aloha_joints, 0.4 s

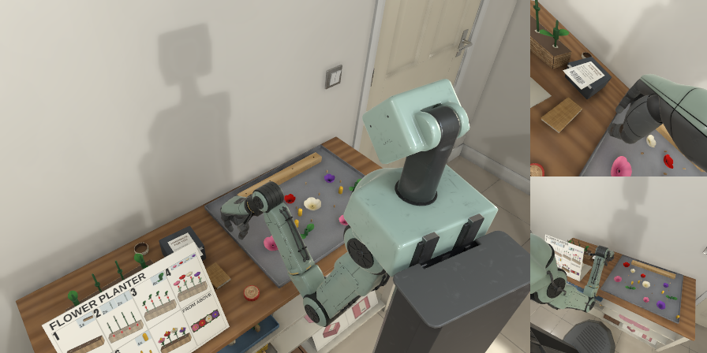R joints -14 11 128 6 -101 -6, 541 159 139, 1 1 -100, 92 40 1, 15, tips 19 32 148, 20 80 150, 8 53 90, -13 49 80. Torso joints 635. Base. Camera -337 438 1215, 68 -30 -67, -41 -91 -1
[-0.250, 0.184, 2.238, 0.102, -1.771, -0.107, 0.13, 0.019, 0.032, 0.148, 0.020, 0.080, 0.150, 0.008, 0.053, 0.090, -0.013, 0.049, 0.080, 0.635, 0.000, 0.000, 0.000]

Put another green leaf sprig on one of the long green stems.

[0.086, 0.120, 2.235, 0.351, -1.777, -0.414, 0.13, 0.020, 0.032, 0.148, 0.020, 0.080, 0.150, 0.008, 0.052, 0.089, -0.013, 0.049, 0.080, 0.635, 0.000, 0.000, -0.001]
